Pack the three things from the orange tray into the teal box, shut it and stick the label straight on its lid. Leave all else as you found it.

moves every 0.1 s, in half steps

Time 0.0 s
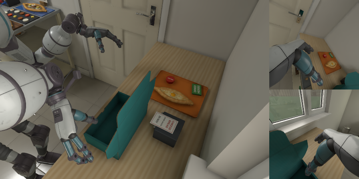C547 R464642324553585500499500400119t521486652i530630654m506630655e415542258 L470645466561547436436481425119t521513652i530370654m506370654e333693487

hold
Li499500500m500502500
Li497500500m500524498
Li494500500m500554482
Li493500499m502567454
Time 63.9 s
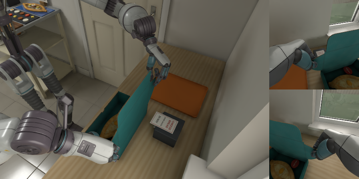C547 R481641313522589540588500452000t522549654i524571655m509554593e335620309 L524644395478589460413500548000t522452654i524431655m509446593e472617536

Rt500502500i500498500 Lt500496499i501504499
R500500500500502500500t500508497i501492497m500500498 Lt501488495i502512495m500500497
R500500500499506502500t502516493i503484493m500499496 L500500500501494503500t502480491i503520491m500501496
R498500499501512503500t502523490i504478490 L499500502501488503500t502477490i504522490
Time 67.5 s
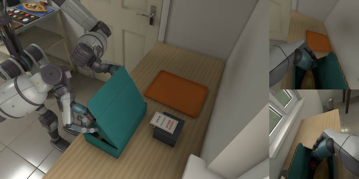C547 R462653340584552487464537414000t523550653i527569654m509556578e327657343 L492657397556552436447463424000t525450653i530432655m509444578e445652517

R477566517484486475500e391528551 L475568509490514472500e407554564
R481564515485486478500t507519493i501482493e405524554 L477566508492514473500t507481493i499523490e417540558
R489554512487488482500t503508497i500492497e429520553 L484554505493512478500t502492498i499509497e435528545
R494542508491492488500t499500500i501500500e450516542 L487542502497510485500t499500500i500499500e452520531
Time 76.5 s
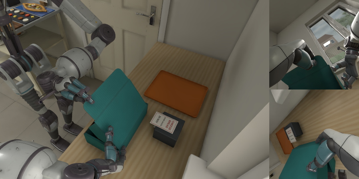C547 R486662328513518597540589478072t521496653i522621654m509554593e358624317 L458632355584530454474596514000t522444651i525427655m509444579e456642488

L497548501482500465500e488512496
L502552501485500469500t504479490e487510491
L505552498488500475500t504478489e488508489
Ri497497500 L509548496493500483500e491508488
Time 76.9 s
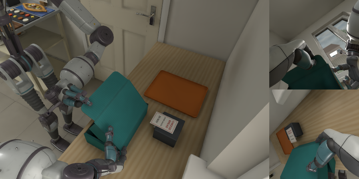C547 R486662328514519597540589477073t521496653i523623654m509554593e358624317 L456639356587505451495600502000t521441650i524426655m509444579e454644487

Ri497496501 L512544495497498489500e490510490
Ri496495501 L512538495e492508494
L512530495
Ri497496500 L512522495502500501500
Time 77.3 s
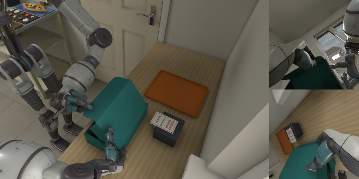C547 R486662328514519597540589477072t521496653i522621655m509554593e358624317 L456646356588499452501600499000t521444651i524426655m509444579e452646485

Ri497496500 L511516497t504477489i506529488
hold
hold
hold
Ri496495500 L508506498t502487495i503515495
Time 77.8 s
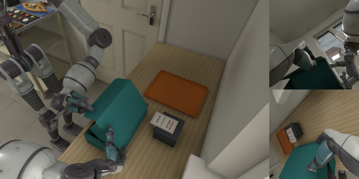C547 R486662328514519597540589477072t521496653i522621654m509554593e358624317 L457647356587498451501600499000t522445651i524426655m509444579e451646485

L508508498503498504500t500499500i500501500
L508508498503498506500t500501500i500499500
Ri497495501 L506508497
L505506498503500506500t500501499i500501499
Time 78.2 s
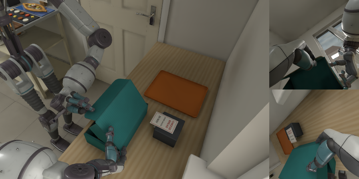C547 R486662328514518597540589478072t521496653i521620654m509554593e358625317 L457648355588501452499600500000t521446651i523422655m509444579e451646486

Ri498495501 L503508499503500506500i500501499
L504508500503500506500t500506500i500499499m500500501
L504510500504500505500t500515501i499494499m500499504
L505508498504500505500t500519502i499491499m500501508
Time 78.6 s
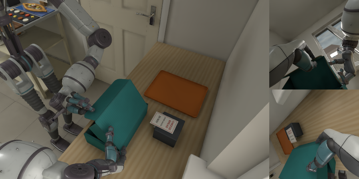C547 R486662328514518597540589478071t521496653i521620655m509554593e358624317 L457649355587505451496600502001t521452651i523417655m509444580e451647486

L505508498503498506500t500519502i499488499m500500507
Ri499496501 L504508500503498506500t500513501i499491499m500500507
L503510499504500509500i499495500m500501506
L504510500507500513500m500501505
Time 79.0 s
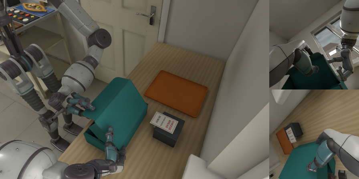C547 R486662328514518597540589478071t521496653i520619655m509554593e358624317 L457651355587510452492600504028t521471653i521401654m509445589e450647487

L504512500509500516500i500503500m500501503e502500508
Ri500497500 L504516500513500523500i501507500e502500510
L507516499514500525500i501509500
L510514498514498528500i501511500m500500501
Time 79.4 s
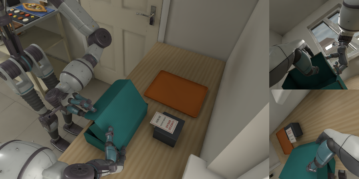C547 R486662328514518597540589478071t521496653i521620655m509554593e358624317 L457654355585525453478597512029t521472653i521400654m509446592e450648489

L511514497516498529500i501511500
Ri500497500 L509510496518500530500i501511500
L511508497518500530500i501512500e506496506
L511506497514500525500i501512500
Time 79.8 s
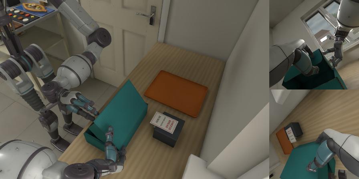C547 R486662328513518597540589478071t521496653i521620654m509554593e358624317 L458656355578545457461589522026t521472653i521407655m509446593e450648491

L509506496509500516500
hold
Ri499497501 L505504498503500504500i500502500
Li500499500
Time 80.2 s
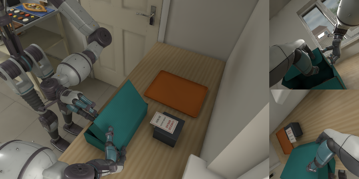C547 R486662328513518597540589478071t521496653i521620654m509554593e358624317 L458656355575552458455586525022t521472653i522414655m509446593e450648491

Li500498500
Li500497500
R499502502497500496500i500497501 L504508500503500504500i499497500
R495504504496500491500 L501512503503500506500i499497500
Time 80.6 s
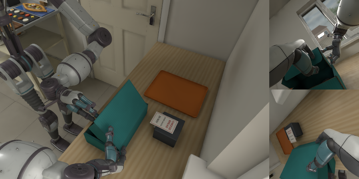C547 R486662328514519597541588477071t521496653i521620655m509554593e358624317 L458657355574552458454585525023t521472653i522411655m509446593e450648491

R489506508491500484500 L494516506506500510500i499497500
R485510508487500477500 L489520508508500511500
R481512510486500472500e441516496 L488524509509500514500i500498500
R481514510487502470500i499499500 L487526511509500514500
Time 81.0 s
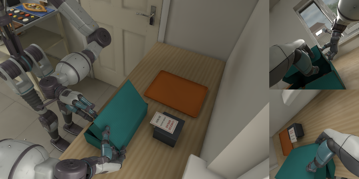C547 R483663329517525595553579469071t522495653i522618655m509554593e349627316 L455660356570559460448581529024t521472653i522409654m509446593e449649493

R484512509487502473500 L488526509509500514500
R485514510488502475500i499500500 L489524508507500513500e496504503
R488514509487500477500t497501500i499500500 L493522505505500512500
R489514508488500480500t496501500i499500500 L495522504506500510500
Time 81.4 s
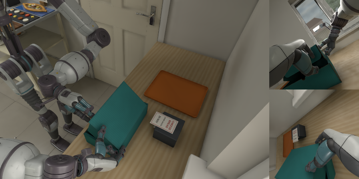C547 R481665330523531592566565462072t525495653i521619655m509554593e339631317 L452666358565567463442575533024t521472653i522411654m509446593e447650494

R491514509490500481500t494502500i499500499 L495520504505500507500i499496501
R491514509490500481500 L494520503i499495501
R491516509490500481500t493502500 L493520505501498503500i499494501
R492516507489500478500t492503500i499500500 L493520505501498503500
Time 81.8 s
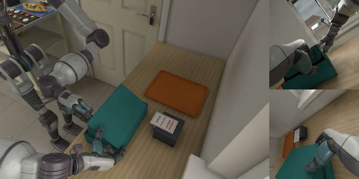C547 R480667331526534590574553458072t525495653i521620654m509554593e334634318 L450670359562570465439572534023t521472653i522411655m509446593e445652495

R492516507489500478500 L493518505i499493500
R494518508488500480500t491503499i500500501 L493516505e499502502
R494518508488500480500i501500500 L490506506500500500500
R494518508490500481500t490502499 L489496508i498493501
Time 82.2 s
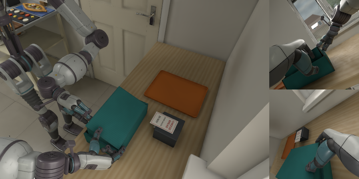C547 R478669332531538587580540454072t524495653i521621655m509554593e329637321 L448673361562570465439571534024t521472653i522410654m509446593e444653496

R494516506491500484500 L484484512i498492501
R494514506492500485500t490502500 L483472518i499497501
R497514505492500485500t490502500 L489458533499502502500t500496500i500504500e513492523
R497514505492500485500 L500452546499504502500i501511500e525482543
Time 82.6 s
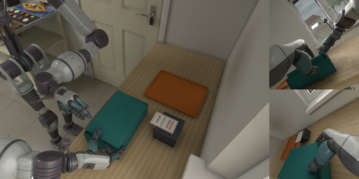C547 R478671332536539585583529452070t519497653i521621654m509554593e325640323 L444668365561571465439571535025t521471653i521407655m509446593e445653498

R497510505491500486500t495501500i500499501 L528450554495510502500i502512500e542466570
R497510505493500487500 L553452553491518504500t500497501i501506500e555450596
R500512504495498488500t497500500 L576460548488528509500t500498500i501504499e566430617
R500512504495498488500t498499500i500499500 L590466539485534510500t500497500e566414626
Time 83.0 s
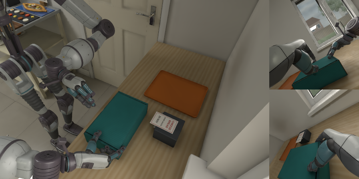C547 R477672332539540583585519451070t518498653i521621655m509554593e323643326 L453659375554571454440571538015t522467653i523418655m509446593e455644516

R499510506494500490500 L597470534483536511500t500498499i500504499e559404627
R497510505496500491500t502502500i500498500m500500499 L599472535483536511500t500492498i501510498m500500497e547404620
R498510504498500492500t502507501i500493502m500500497 L599474535483536511500t500499500i500500501m499500500e532410610
R498510504496500491500t501512501i500489502m500499496 L601478532483536511500t500494499i500504499m500500499e519422596
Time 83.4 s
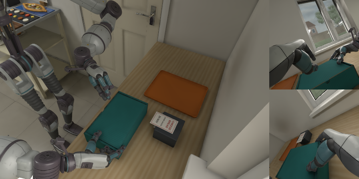C547 R477673332541540582586513450070t522497654i522619655m509554592e322645328 L472653381535567435445571544006t522462652i524425654m509446591e465625540

R500508504495500493500t499509501i500491502m500500496 L607486528484534509500t500503501i499495501m500500501e505442575
R500510504495500493500t498508501m500500496 L611498526485530510500m500500501e493472555
Rt496505501i500495501m500500496 L607508521488526509500e482504533
R500510504497500496500t495504500i500496500m500500496 L601516515489522508500
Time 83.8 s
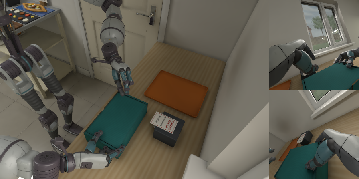C547 R477674332542540581586509450065t528500655i522616656m509554587e322647330 L493651385515562423450572548011t522464653i523421654m508446593e465618552

R500508504497500496500t494504500m500500496 L585516511491518504500
Rt494508500i500492501m500500496 L563516509495512504500
Rt493506501i500495501m500500496 L548510508496508503500
Rt493504500i500496500m500500497 L545508506496506503500e422600458
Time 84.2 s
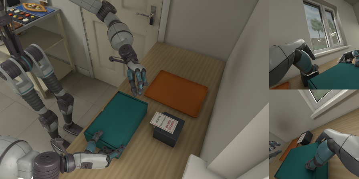C547 R477674332542540581587508451064t529501654i522616656m509554582e322647330 L506653387505559419454573550011t522464653i523420655m508446593e453634550

Rt493502500i500498500m500501498 L541514508496506503500e431588451
Rt493500500i500499500m500501500 L544508508495506502500
Rt493499499i500501500m500500503 L562512508494510503500
Rm500500504 L585516511493514505500
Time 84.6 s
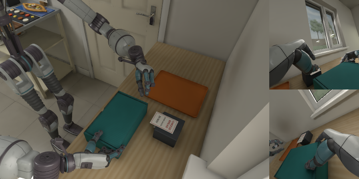C547 R477674332543540581587508451065t529501654i522617655m509555581e322647330 L516656388499557418455573551011t522464653i523420655m508446593e442649539

Rt493498499i500501500m500500505 L583514510493516505500
Rm500500505 L561510505494512503500
Rt493497500i500501500m500500504 L533504502496506503500
Ri500501499m500500508
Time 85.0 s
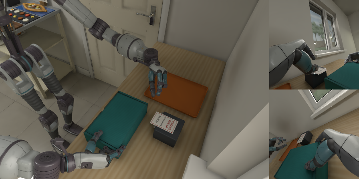C547 R477674332543540581586508450067t529499654i522618655m509554587e322647330 L529658389490552415458575551011t522464653i523420655m508446593e445651526

Rt491496499i500502499m500500507
Rt489495499m500500506
Rt488494498m500501503
Rt487495498
Rt486495498 L502502501
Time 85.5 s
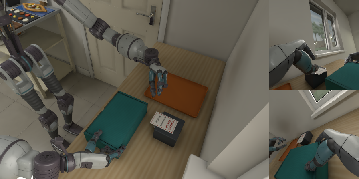C547 R477674333543540581586508450070t528497654i521620654m509554594e322647330 L529658390490553416457574551011t522464653i523420655m508446593e445650527

Rt485496498m499500501 L503504499
Rt484496498m499500501
Rt483497498
Rt482497497
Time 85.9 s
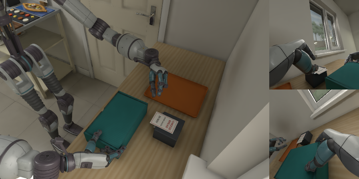C547 R477674333543540581586509450072t526495653i521620654m508554594e322647330 L529658390490553416457574551011t522464653i523420655m508446593e445651526

Rt481497497m500501500
R498506504496498498500t481496497i500502500 L503504499
R501502503499498502500t480495497i500503500m500500499 L505516496
R504494500501498507500t480494497 L507534488
R508478498505498512500 L509552480
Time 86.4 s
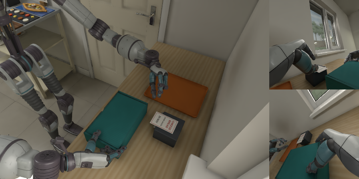C547 R478672333542540581585513450078t517491652i521623654m508555593e322645329 L530661389490553416457574551011t522464653i523420655m508446593e445651524

R511462497504498514500m501499500 L510564473
R510450498498500512500t494501499 L508560472
R507450504490502510500t511503502 L503550474
R503462511479504509500t515504503 L499534481
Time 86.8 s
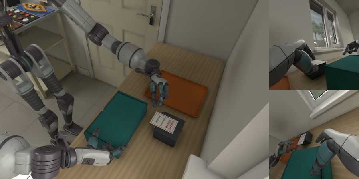C547 R480664333539544581584520449078t507490651i521623654m509554593e324638322 L531673383490552415458575551011t522464653i523420655m508446593e443654514

R499474518470504509500t514503503 L496522486
R499482520464506508500 L499510493
R499486522463506510500
R500488525463506510500t501500500 L500504500
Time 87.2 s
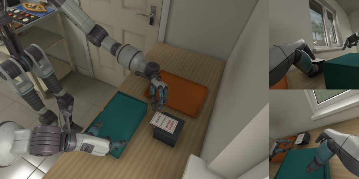C547 R479660336538563567580513442076t520493653i521623654m509554593e323632317 L531676381490552415458575551011t522464653i523420655m508446593e443654511

R500488525463506510500
R500490525463506510500
R503488520467504507500
R501492514477504506500
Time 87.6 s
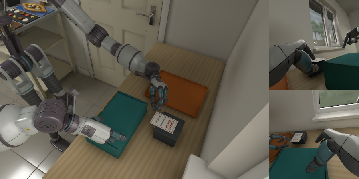C547 R480657341536580548577503437076t521493653i521623654m509554593e327632317 L531676381490553415458575551011t522464653i523420655m508446593e443654511

R500498509484502505500
hold
hold
hold
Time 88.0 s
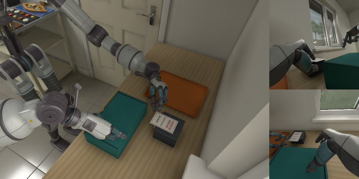C547 R480657342535584542577500436076t521493653i521623654m509554593e328633317 L531676381490553416458574551011t522464653i523420655m508446593e443654511

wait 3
L499500502
Le494506499
L499500502
hold
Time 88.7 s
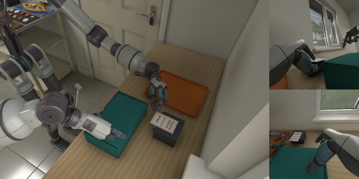C547 R480658342535584542577500436076t521493653i521623654m509554593e328633317 L531676382490553416457574552011t522464653i523420655m508446593e442655511

hold
L501500494
L499502486
L498500474
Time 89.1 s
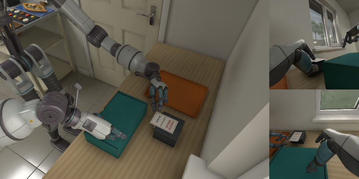C547 R480657342535584542577500436076t521493653i521623654m509554593e328633317 L531676380490553416457575551011t522464653i523420655m508446593e442655510

L497500467
L497502464
L497502464t500499500i500501500
L497500471t500495500i501504500
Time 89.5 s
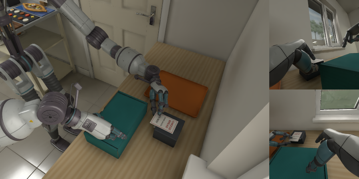C547 R480657342535584542577500436076t521493653i521623654m509554593e329633317 L530676373490553416457574551011t522464653i523420655m508446593e443654505

L499500481
L500500491i500504500
Li500502500m500500499
Lt500495499i500506499m500500497
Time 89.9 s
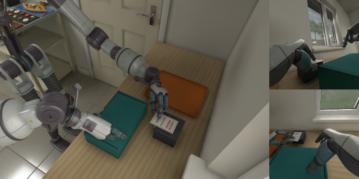C547 R480657342535584542577500436076t521493653i521623654m509554593e328633317 L530676371490553416458574551004t522460653i524425655m508446593e444654503

Lt499499500i500501500m501500500
Lt499497501i500503501m500500501
Lt500498501i500502501
Lt500496500i500504500
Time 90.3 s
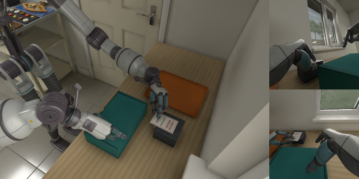C547 R480657342535584542577500436076t521493653i521623654m509554593e328633317 L530676371490553416458574551000t521457654i524428655m509446593e444654503

Lt500494500i501506500
Li501506500
Lt500497500i500502500
Lt501495498i501506498m500500499
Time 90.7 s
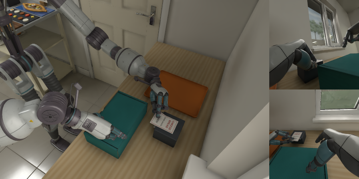C547 R480657342535584542577500436076t521493653i521623654m509554593e328633317 L530676371490553416458575551000t521453654i525432656m508446593e444654503

Lt502490496i502510496m500501496
L500502500t502485494i502512495
Lt503484494i502510495m500500496
Li501508496m500500496
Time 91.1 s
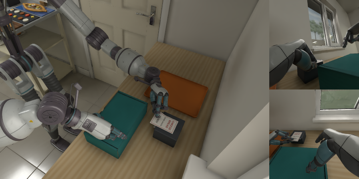C547 R480657341535584542577500436076t521493653i521623654m509554593e328633317 L530676371490552415458575551000t520453653i525436655m508446589e444654503

Lt504485495m500500496
Lt504487496i502511495m500500496
hold
Rt501501500i500497500 Lt504489496i502513495m500500496
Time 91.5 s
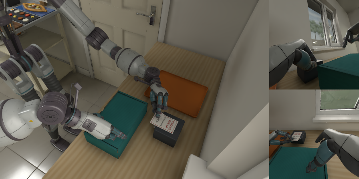C547 R480657342535584542577500436076t521493653i521623654m509554593e328633317 L530676371490552415458575551000t520450652i525434655m509446584e444654503

Rt501505500i500493500 L497498501
R502500501t500508500i500491500 L494492503m500500496
R501500503500498500500t500510500i500490500 L487486507
Rt500511500i500490500 L480476512m500499498
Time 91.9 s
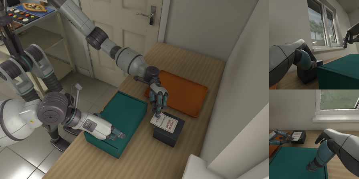C547 R480658342535584542577500436063t522501654i522613654m509554593e329633317 L529674371490553416457575551000t521450652i525434654m509446580e443655505

Rt500511500i500489500 L478460515
Rt500511500i500489500 L476446515t503494499i501507498m500498499
Rt500510500i500489500 L474438515500500500500t503495499i501505498
Rt500509500i500489500 L472434514t503494498i501507497e504490552
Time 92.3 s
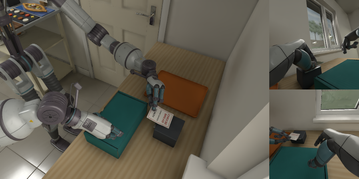C547 R480657342535584542577500436043t522514654i522599654m509554593e329633317 L524665374491553416457574552000t521450652i525435654m509444578e444654515

Rt500509499i501489500 L470430513499500502500t503492497i501508497
Rt500509500i501489501 L467434512496498503500t503490497i502510497
Rt500510500i501489500 L459448510493496510500t503489496i502511496
Rt500510500i501489500 L450464505489494517500
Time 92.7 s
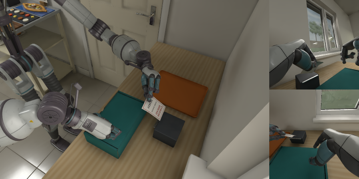C547 R480657342535584542577500436025t521525653i523586655m509554593e329633317 L517651377491551415454574549000t522450652i525435654m509444578e445651526

Rt500510500i501494500 L443478501483490523500
Rt500510500i501495500 L437488498481486526500
Rt500510500i501495500 L433492494480486528500
Rt500505498i501492498m499500499 L433492494480486528500
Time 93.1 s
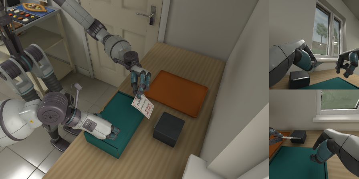C547 R480657342535584542577500436009t522537653i524578655m509554593e329633317 L504647377490539408438569536000t522450652i525435654m509444578e437655532

Rt500499500i500499500m499501500 L429498493480486528500
Rt500501500i499500500 L424504493483488527500
L421508491486490522500
Rt500504500 L422512492489492517500
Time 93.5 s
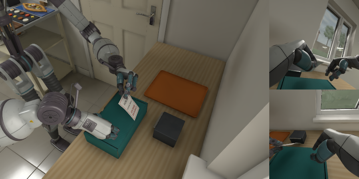C547 R480657342535584542577500436006t522539653i524575655m508555593e329633317 L489647375492526404423559523000t522450652i525435654m509444578e425662534

Rt501510497i502489497m500500498 L436514493492494511500
Rt499500500i500500501m501500500 L456510497494496506500
Rt500503499i500497499m500500499 L479506498
Rt500509498i501493497m500500497
